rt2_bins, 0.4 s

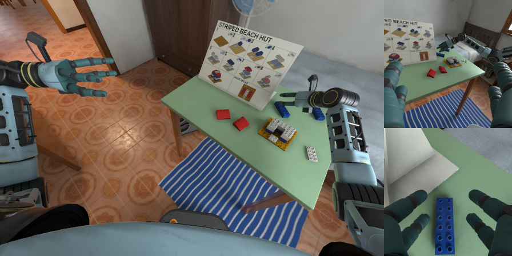R 678 -387 793, 73 15 -67, 19 -98 -1, 52, tips 19 -34 131, 19 34 131, -19 34 131, -19 -34 131. L 431 280 1030, 29 -95 -13, -93 -31 21, 112, tips 19 66 131, 19 -66 131, -19 -66 131, -19 66 131. Base. Camera 125 9 1260, 58 7 -81, 12 -99 0

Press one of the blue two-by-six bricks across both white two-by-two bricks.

0 128 130 121 126 128 130 136 128 128 128 128 128 128 128 128 128 128 128 128 128 128 128 128 128 128 0 128 128 128 128 128 128 128 128 128 128 128 128 128 128 128
